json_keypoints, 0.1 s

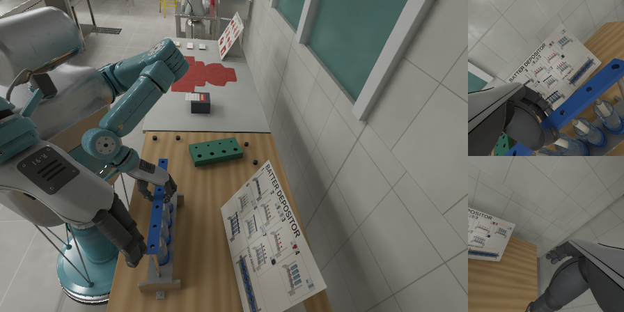R 553 -250 542, 0 0 -100, 100 0 0, 96, tips 15 -12 123, 21 106 124, 4 106 125. L 434 -11 256, 2 1 -100, -85 -52 -3, 22, tips 15 -29 124, 24 -66 125, 7 -66 125. Base. Camera 750 -346 856, -23 69 -69, 91 41 11
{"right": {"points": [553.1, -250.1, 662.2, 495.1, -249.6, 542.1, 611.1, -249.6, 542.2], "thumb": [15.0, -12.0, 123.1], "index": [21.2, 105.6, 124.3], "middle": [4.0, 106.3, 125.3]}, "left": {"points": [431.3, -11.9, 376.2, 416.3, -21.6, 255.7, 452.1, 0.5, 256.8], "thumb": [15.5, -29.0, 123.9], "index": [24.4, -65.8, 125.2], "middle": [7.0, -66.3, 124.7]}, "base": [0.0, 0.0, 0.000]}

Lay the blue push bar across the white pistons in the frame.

{"right": {"points": [552.9, -250.1, 662.5, 495.0, -249.6, 542.5, 611.0, -249.6, 542.6]}, "left": {"points": [431.3, -11.9, 372.2, 422.9, -17.6, 251.9, 445.5, -3.6, 252.6], "thumb": [18.7, -55.1, 113.8], "index": [22.2, -51.8, 120.9], "middle": [5.6, -53.9, 119.6]}}
